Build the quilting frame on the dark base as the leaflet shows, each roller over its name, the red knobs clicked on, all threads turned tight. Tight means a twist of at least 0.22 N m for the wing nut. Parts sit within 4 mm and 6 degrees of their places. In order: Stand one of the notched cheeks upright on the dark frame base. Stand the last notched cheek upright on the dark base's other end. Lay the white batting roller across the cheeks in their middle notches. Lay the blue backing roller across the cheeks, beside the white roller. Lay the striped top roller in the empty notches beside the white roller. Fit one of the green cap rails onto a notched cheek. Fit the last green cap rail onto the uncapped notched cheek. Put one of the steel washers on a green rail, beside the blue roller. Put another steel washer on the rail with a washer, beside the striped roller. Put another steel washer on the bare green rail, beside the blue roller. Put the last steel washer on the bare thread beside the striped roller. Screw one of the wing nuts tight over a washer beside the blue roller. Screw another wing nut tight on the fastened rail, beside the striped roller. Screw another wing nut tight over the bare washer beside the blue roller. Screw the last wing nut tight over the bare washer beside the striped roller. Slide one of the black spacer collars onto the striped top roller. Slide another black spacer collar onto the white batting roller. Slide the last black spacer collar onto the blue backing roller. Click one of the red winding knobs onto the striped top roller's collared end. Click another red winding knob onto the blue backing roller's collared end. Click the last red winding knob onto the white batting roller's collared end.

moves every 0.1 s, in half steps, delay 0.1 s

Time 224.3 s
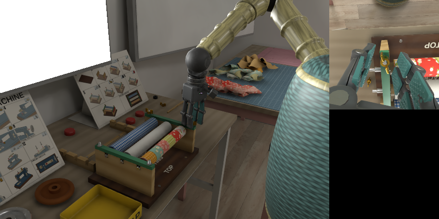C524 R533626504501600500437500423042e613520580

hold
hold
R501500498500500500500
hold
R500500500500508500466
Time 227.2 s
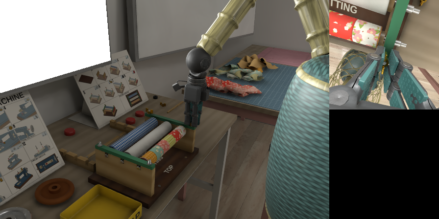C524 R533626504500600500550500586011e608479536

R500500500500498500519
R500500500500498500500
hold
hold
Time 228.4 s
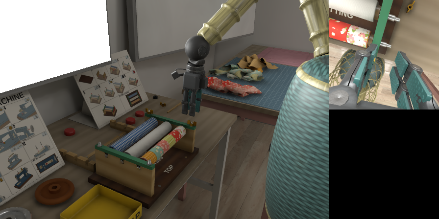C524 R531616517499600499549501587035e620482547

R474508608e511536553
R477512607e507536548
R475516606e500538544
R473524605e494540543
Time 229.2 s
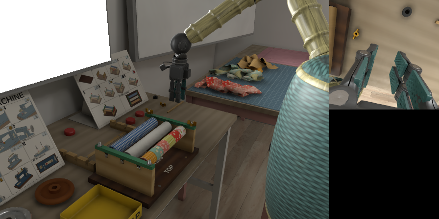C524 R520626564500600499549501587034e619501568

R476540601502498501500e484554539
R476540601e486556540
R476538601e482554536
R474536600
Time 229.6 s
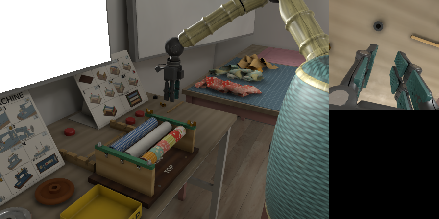C524 R515635586500600499548501588034e615513576

R474534600
R474532600
R476532601e477560528
R477532591
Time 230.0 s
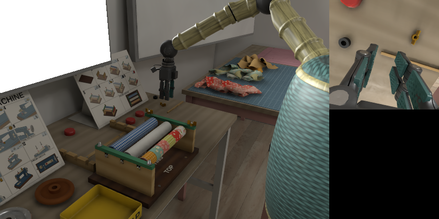C524 R510642609500600499548501588034e610526583

R481530577
R486528548502498501500
R493530517
R495522501502500501500
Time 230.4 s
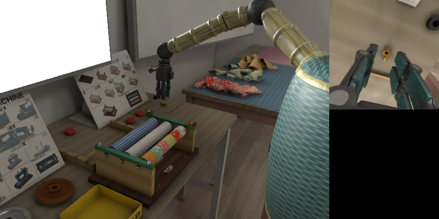C524 R507649623500600499547501588034e605534586

hold
R499498497
hold
R500500500500500500492
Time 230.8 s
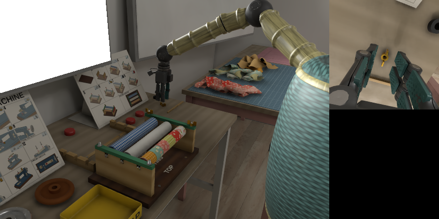C524 R507651623500600500547500588034e605535585

R500506500500502500500
R505514499500506500500
R505522499500506500500
R504528500500506500500
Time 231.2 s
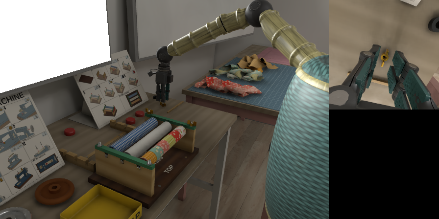C524 R507653623500600499550500587026e604536586

R503528499
R501524498e500516507
R500514500e501512505
R500504500
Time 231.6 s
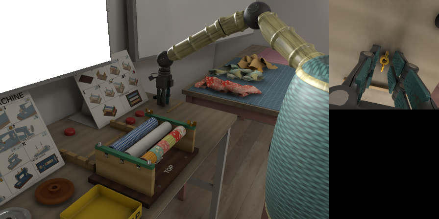C524 R508659623500600499551500586026e603538587

hold
R499498497500500500482
hold
hold
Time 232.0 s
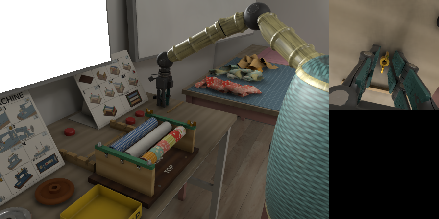C524 R508659623500600499551500586024e603538587

hold
hold
R500500500500500500496
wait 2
R499482497
R499464495500498500500
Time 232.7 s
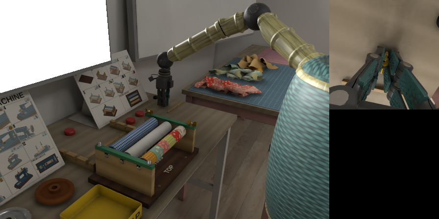C524 R508658623500600499551501586011e604538586

R494452475502488501500
R488454453500476500500
R479456430500462500500e504472489
R473456415500454500500e503474488
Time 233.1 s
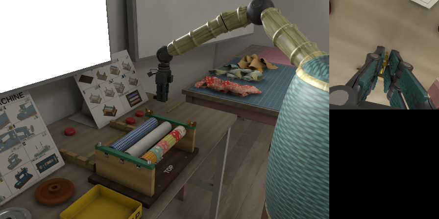C524 R505648614500600500535501594011e606531584

R471454407500448500500e497472485
R468452400500446500500e492472482
R465454396500446500500e488476481
R466456399498446499500e485480482
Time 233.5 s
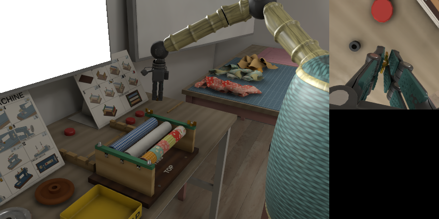C524 R498638592500600500496500600011e604525580

R465456401498446499500e481482482
R463458400500446500500e477484480
R462458399500446500500e474486478
R461460396500446500500e469488477
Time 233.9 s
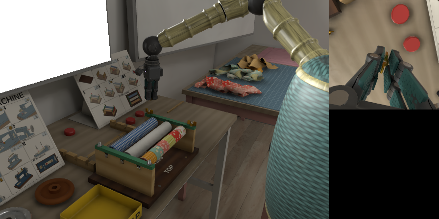C524 R490629570500600500455500589011e599521575

R461462396500446500500e466490478
R464468395498446499500
R466472395498446499500
R467474393499446502500e462496473
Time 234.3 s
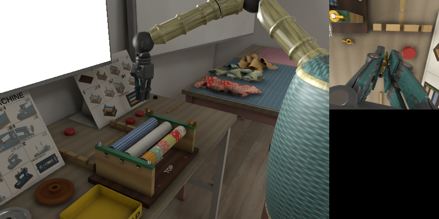C524 R482621547501600500422500563011e591518569

R470478392499446502500e461502475
R471482391500446500500e456504472
R472486389500446500500e453504470
R473488387498446499500e450504466
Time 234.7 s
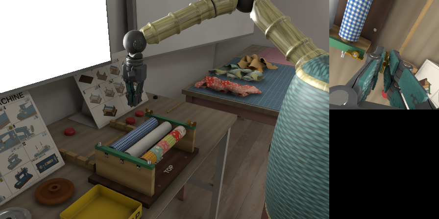C524 R475617523500600500403500526011e581518562

R474486390498446499500e449506464
R472488389499446502500e449510464
R472490389499446502500e449510461
R475490388500446500500e446512457
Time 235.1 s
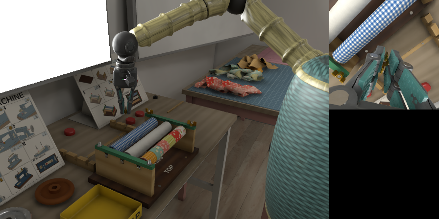C524 R469614498500600500401500484011e569520553

R478494387500446500500e446514454
R478502387499446502500e444518453
R482506392499450502500e448520454
R484508400500454500500e451520453
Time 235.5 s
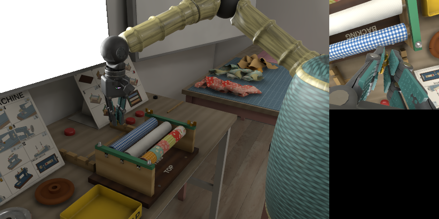C524 R465614474500600500416500446011e557523542

R488510414498460499500
R492510430497468501500
R495512453499478502500
R496510472499486502500
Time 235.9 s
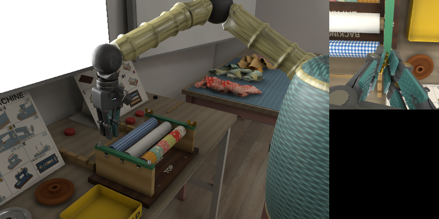C524 R463617458500600500432500427011e550526534

R496508486
R499502497
R502498501500500500500
hold
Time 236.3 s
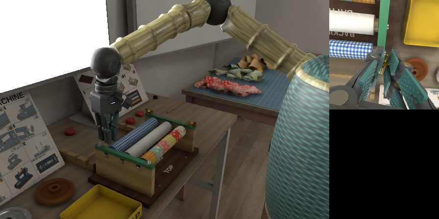C524 R462618456500600500434499425011e549527534

R500500500
hold
hold
R499500502
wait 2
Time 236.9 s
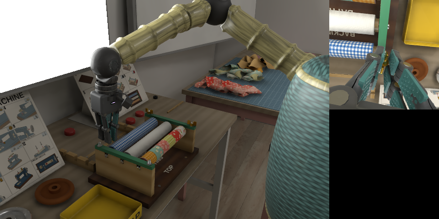C524 R462618456500600500434500425011e549527534

hold
R492502507
R481506517e494514503
R471508522e491520504
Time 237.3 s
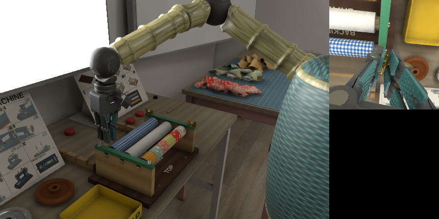C524 R460618458500600500434500425011e548529534

R466510526e490520501
R475512520e491516499
R487514511e493512500
R495508504
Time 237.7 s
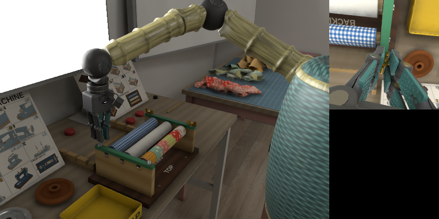C524 R455621462500600500434500425011e546533534

hold
hold
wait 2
R500502500
R500506500
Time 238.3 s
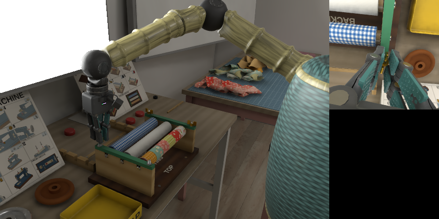C524 R454621463500600500434500425011e546533534

R500508500
R500508500
R501508498
R501510498
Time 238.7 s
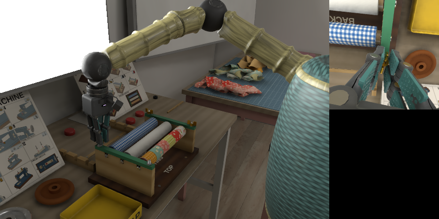C524 R454623463500600500434500425011e546533534

R500510500
R500508500
R500506500
hold
hold
